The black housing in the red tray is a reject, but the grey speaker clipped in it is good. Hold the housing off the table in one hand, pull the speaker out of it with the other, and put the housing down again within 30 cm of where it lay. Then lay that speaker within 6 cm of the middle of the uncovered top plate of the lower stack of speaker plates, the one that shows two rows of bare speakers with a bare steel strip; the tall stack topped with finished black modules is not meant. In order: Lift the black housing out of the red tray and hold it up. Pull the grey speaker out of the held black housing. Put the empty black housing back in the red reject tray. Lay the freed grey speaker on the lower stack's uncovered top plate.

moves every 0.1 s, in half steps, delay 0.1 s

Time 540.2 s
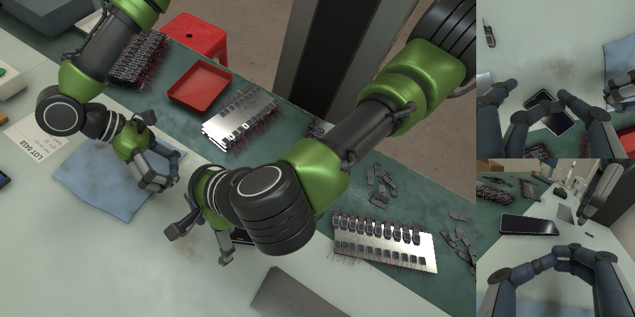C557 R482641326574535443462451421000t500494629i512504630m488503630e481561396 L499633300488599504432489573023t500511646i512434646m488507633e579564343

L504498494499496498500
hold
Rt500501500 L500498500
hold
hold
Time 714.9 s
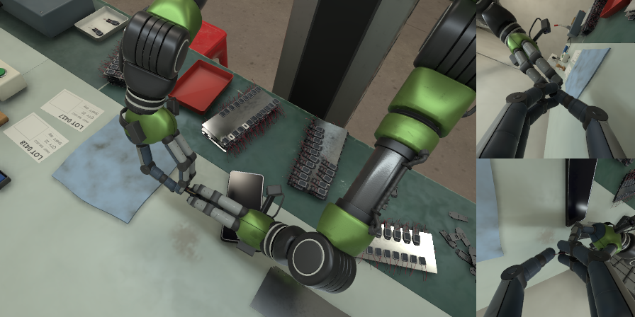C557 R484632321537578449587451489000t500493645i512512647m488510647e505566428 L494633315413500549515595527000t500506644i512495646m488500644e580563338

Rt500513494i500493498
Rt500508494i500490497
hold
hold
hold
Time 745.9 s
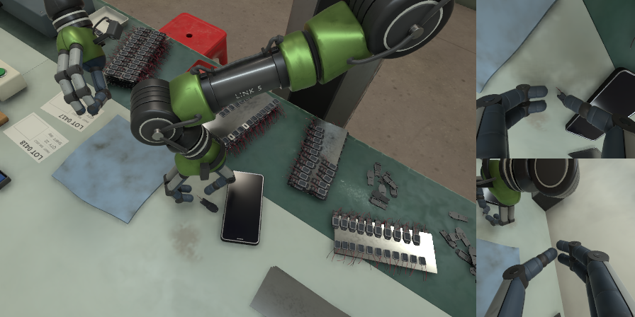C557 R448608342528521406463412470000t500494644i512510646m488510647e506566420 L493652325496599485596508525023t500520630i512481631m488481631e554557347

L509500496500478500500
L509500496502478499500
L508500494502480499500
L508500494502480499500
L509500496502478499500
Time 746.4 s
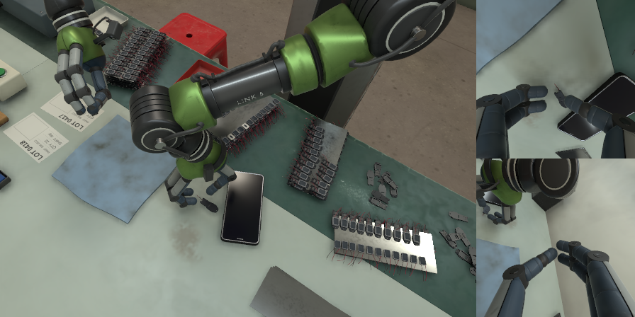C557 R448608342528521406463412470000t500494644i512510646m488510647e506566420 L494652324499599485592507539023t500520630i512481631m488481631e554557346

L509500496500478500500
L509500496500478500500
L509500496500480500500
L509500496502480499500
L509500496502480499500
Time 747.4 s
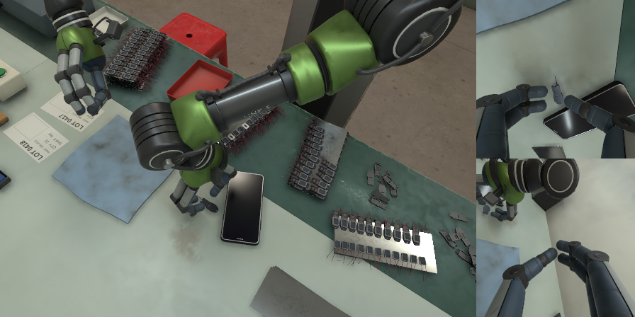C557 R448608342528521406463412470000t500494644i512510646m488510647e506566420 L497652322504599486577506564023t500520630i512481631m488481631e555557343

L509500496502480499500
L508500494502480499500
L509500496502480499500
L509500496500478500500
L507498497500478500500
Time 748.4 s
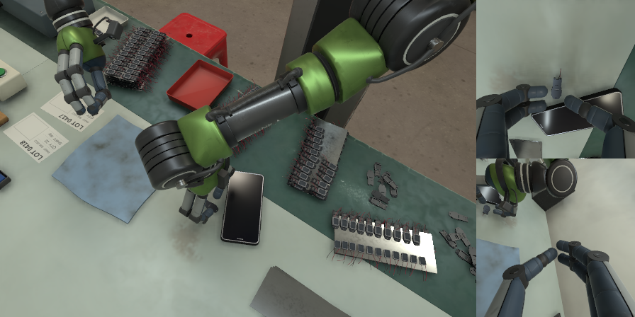C557 R448608342528521406463412470000t500494644i512510646m488510647e506566420 L500653320509599490555504584023t500520630i512481631m488481631e556557341

L509500496500480500500
L509498496500478500500
L509500496502478499500
L509500496502478499500
L509500496502480499500
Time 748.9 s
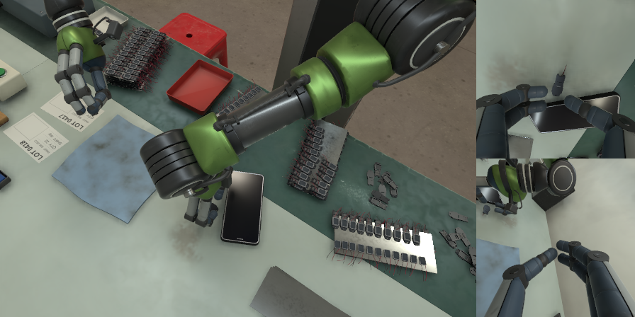C557 R448608342528521406463412470000t500494644i512510646m488510647e506566420 L501653320511599492542503591023t500520630i512481631m488481631e558558340

L507500497500484500500
L505500497500488500500
hold
hold
L503498501500500500500
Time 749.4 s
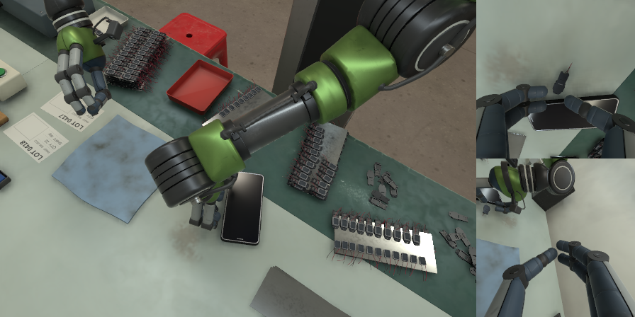C557 R448608342528521406463412470000t500494644i512510646m488510647e506566420 L502653319512599493534503594023t500520630i512481631m488481631e559558340

hold
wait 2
L500502500
L500506500
L500508500500502500500
L503510501
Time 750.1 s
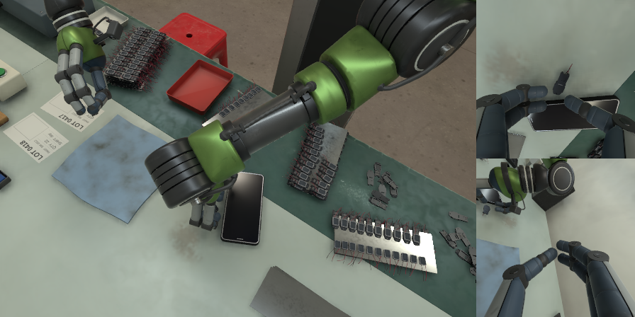C557 R448608342528521406463412470000t500494644i512510646m488510647e506566420 L502654319512599493534503594023t500520630i512481631m488481631e558558340

L503510501
L500510500
L500508500
L500508500500502500500
hold
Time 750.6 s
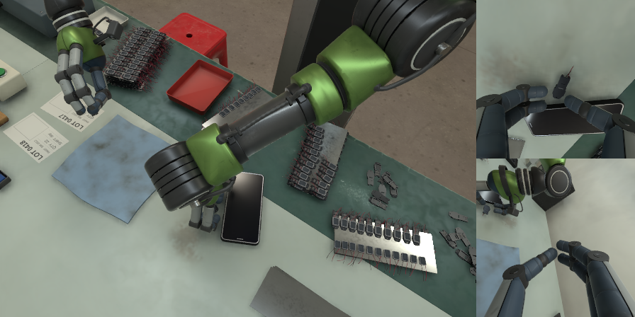C557 R448608342528521406463412470000t500494644i512510646m488510647e506566420 L502656319512599493535502594023t500520630i512481631m488481631e556557339

hold
hold
L503500501
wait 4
L502502499
hold
hold
Lt500501500
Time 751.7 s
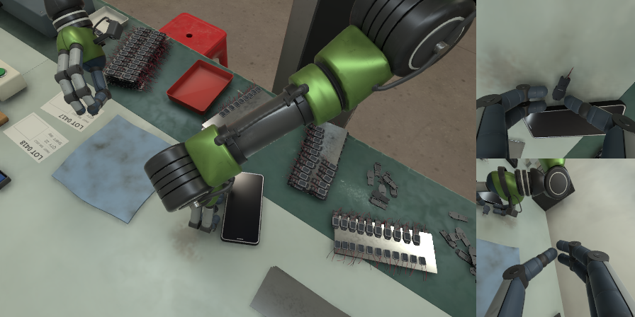C557 R448608342528521406463412470000t500494644i512510646m488510647e506566420 L502656319512599493536502593023t500520629i512481631m488481631e556557338

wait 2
L503500501t500496501i500505500m500505500
hold
Lt500495501i500505500m500505500
Lt500495500i500505500m500505500
Lt500495500i500505500m500505500
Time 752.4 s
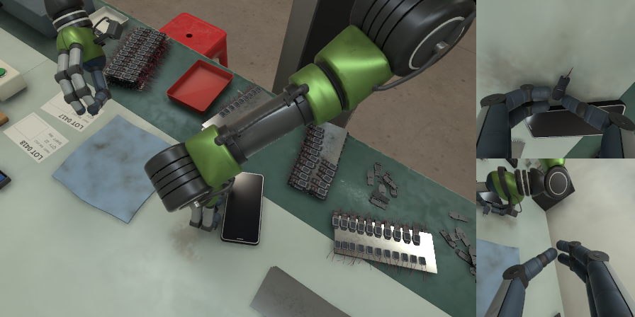C557 R448608342528521406463412470000t500494644i512510646m488510647e506566420 L502656319512599493536502593012t500515629i512487631m488486631e556557338

Lt500495500i500505500m500505500
Lt500501500i500500499m500505499
Lm500505500
Lt500499500i500501499m500500499
Lt500496499i500503499m500500499
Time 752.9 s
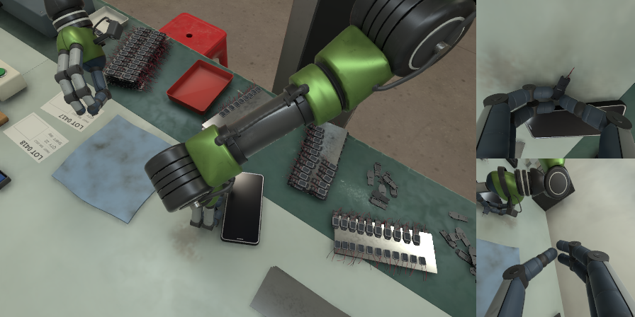C557 R448608342528521406463412470000t500494644i512510646m488510647e506566420 L502657319512599493535502593006t500513629i512488630m488493631e556557338

Lt500495498i500504499m500501499
hold
hold
Lt500498499
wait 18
L502498499
L502494499
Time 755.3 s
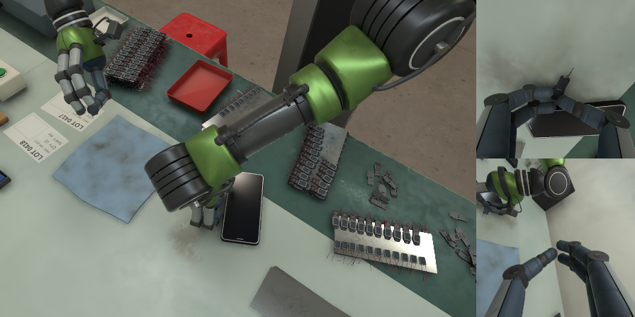C557 R448608342528521406463412470000t500494644i512510646m488510647e506566420 L502656319512599493535502593003t500511628i512488631m488494629e556557338

L502490499
L503484501
L503480501
L503476501t500499500m500499500
L501474502
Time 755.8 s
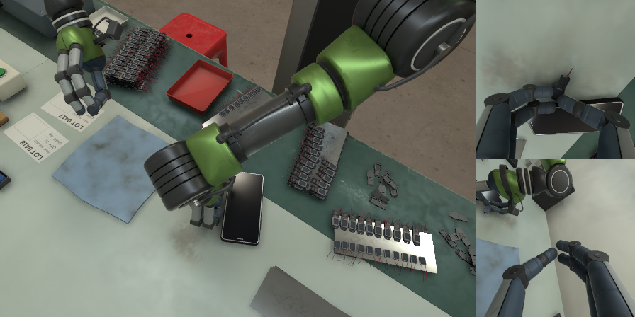C557 R448608342528521406463412470000t500494644i512510646m488510647e506566420 L502654319512599493536502593003t500511629i512488631m488494630e558558339

L503472501
L503474501
L503480501i500502499
hold
hold
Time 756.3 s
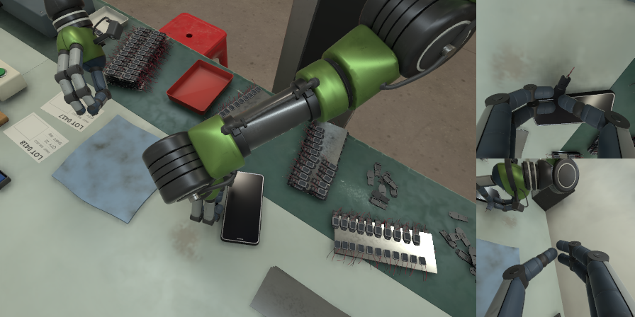C557 R448608342528521406463412470000t500494644i512510646m488510647e506566420 L502650319512599493535502593004t500512629i512489631m488493630e560559341

hold
hold
L493500508508504512500
L483502515517510521500
L476502520524514531500
L475500521525516535500
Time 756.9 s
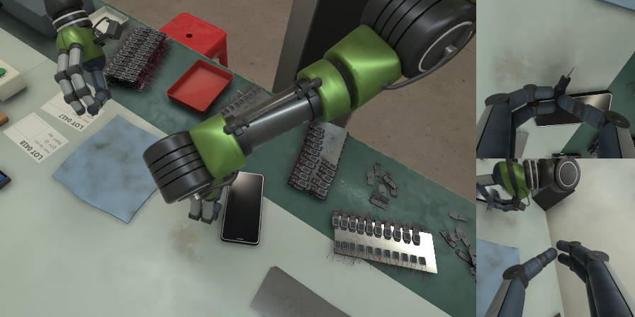C557 R448608342528521406463412470000t500494644i512510646m488510647e506566420 L500650320506600497538500592004t500512629i512489631m488493630e561559340

L474498524524516537500
L473496522522514538500
L471492523522514538500
L472488520521514539500
L472484520520514542500
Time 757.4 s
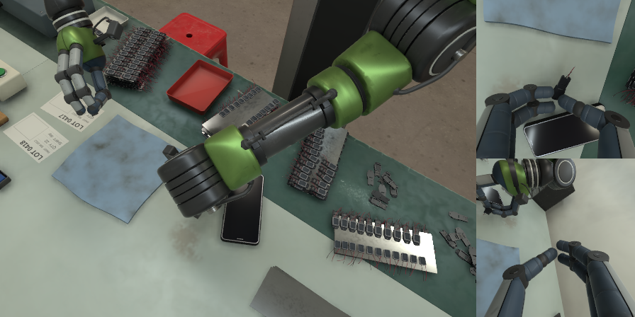C557 R448608342528521406463412470000t500494644i512510646m488510647e506566420 L494649325482597514548497588004t500512629i512489631m488493630e565560340

L473482517520514542500
L472480516518512542500
L474478515518512542500
L476474514515510541500
L477472511513510542500
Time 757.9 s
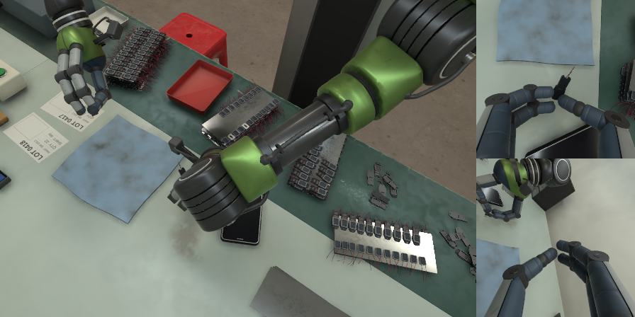C557 R448608342528521406463412470000t500494644i512510646m488510647e506566420 L487645328458586528556501583004t500512629i512489631m488493630e568561340

L478470510513508542500
L477468508512508543500
L479464508512508543500
L480462505510508544500
L484462503508506545500
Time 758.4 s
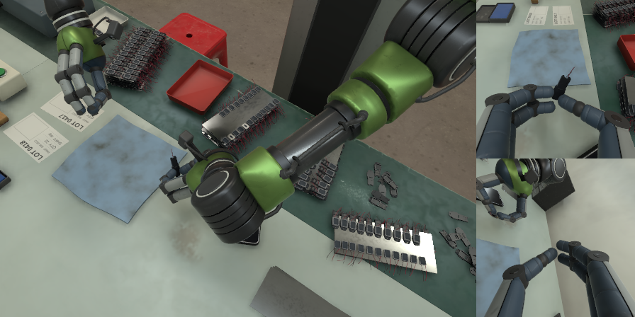C557 R448608342528521406463412470000t500494644i512510646m488510647e506566420 L482639330437568538559510580004t500512629i512489631m488493630e570562340

L485460501508506545500
L488460499506504546500
L490458498506504546500
L491458495504502545500t500497498
L493456494504502545500
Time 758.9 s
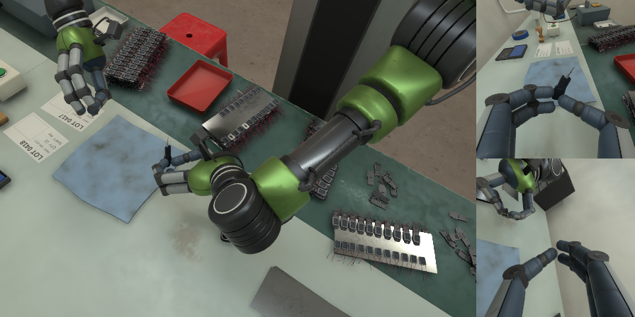C557 R448608342528521406463412470000t500494644i512510646m488510647e506566420 L478631330421544543557525578004t500512629i512489631m488493630e573563340

L494456492502500546500
L498456490502500546500
L501458488501498544500
L503458488498498543500
L507460486498496543500
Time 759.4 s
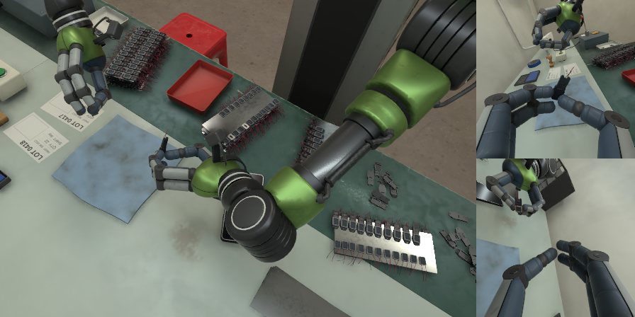C557 R448608342528521406463412470000t500494644i512510646m488510647e506566420 L477622328412519543547540579004t500512629i512489631m488493630e575563341

L507460486496496544500
L510460484496494544500
L511460481496492542500
L514460482494492543500
L516462482493492541500
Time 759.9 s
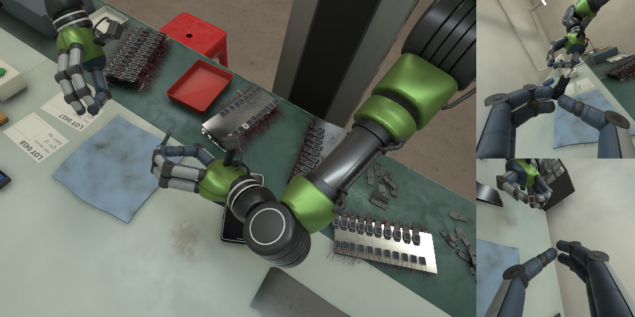C557 R448608342528521406463412470000t500494644i512510646m488510647e506566420 L478613325409494540531553579004t500512629i512489631m488493630e577564341

L517464481491490542500
L519466480490488540500
L521468479490488540500
L525470477489486538500
L525472477489486538500
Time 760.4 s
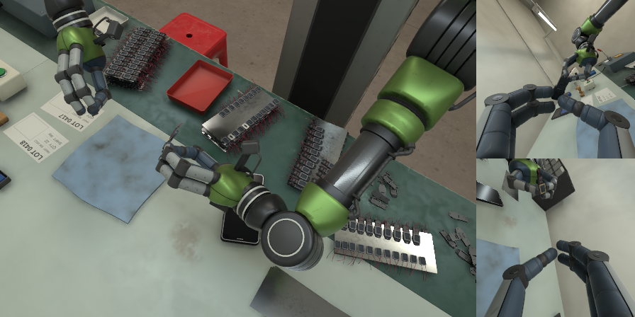C557 R448608342528521406463412470000t500494644i512510646m488510647e506566420 L481606321411471535509564576004t500512629i512489631m488493630e579564341

L526474476489484536500
L527474478487484537500
L529476477486482535500
L530478479485482534500
L531482476485480534500
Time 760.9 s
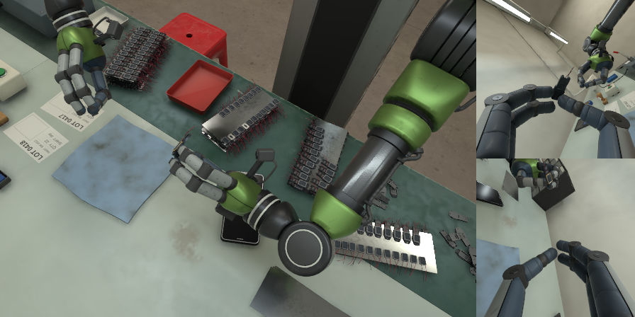C557 R448608342528521406463412470000t500494644i512510646m488510647e506566420 L487601316417452529484570570004t500512629i512489631m488493630e581564341

L532484478484480532500
L532486478484478532500
L532488478481478531500
L531490481482478528500
L524492486487484519500
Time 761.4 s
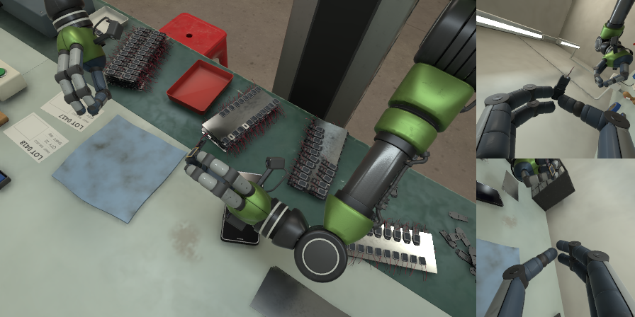C557 R448608342528521406463412470000t500494644i512510646m488510647e506566420 L493598311425438524460571558004t500512629i512489631m488493630e581564341

hold
hold
hold
hold
R523498493498498501500 L512498497493492508500
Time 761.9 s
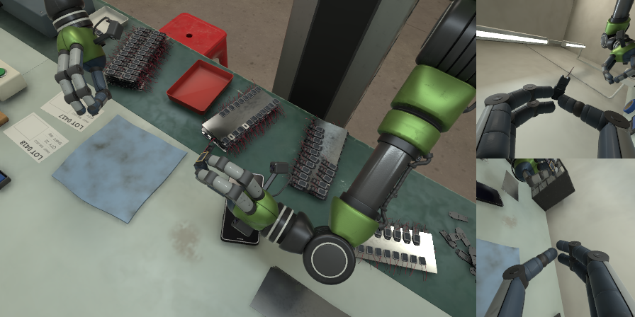C557 R448608342528521406463412470000t500494644i512510646m488510647e506566420 L495597310428435523453571552004t500512629i512489631m488493630e582564341

R545498487496496502500 L522498490487484515500
R567498482495494503500 L530498484482478522500
R575496480495492503500 L533498482480474523500
R576496479494492501500 L533498482479472521500
R575496480494492501500 L534500484479472521500
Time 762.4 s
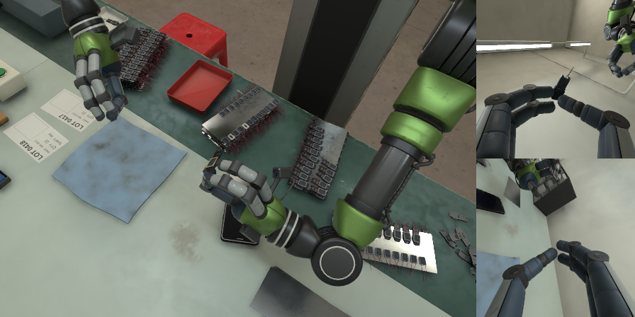C557 R459607339531518407466411471000t500494644i512510646m488510647e512565424 L500596307433429521438569537004t500512629i512489631m488493630e583564341

R576498482494492501500 L533502485478472519500
R576496482494494501500 L533504485477470517500
R577496481493494499500 L531506485476470516500
R576496479493494499500 L532508487478468515500
R576496479493492499500 L532510487477468513500
